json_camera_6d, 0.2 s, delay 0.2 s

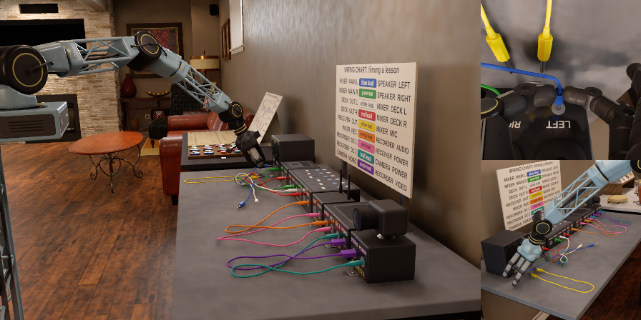R 91 26 1983, 48 83 28, -15 -24 96, 6, tips 0 -18 158, 30 94 176, 0 12 162, -30 94 176. Camera 469, -3 -98 -20
{"arm": {"position": [0.091, 0.026, 1.983], "rotation": [-0.865, 0.501, -0.007, -0.146, -0.240, 0.960], "gripper": 0.006, "thumb": [0.000, -0.018, 0.158], "index": [0.030, 0.094, 0.176], "middle": [0.000, 0.012, 0.162], "ring": [-0.030, 0.094, 0.176]}}

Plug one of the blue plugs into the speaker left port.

{"arm": {"position": [0.099, 0.027, 1.983], "rotation": [-0.865, 0.501, -0.005, -0.145, -0.240, 0.960], "gripper": 0.000, "thumb": [0.000, -0.008, 0.152], "index": [0.030, 0.094, 0.176], "middle": [0.000, -0.003, 0.152], "ring": [-0.030, 0.094, 0.176]}}
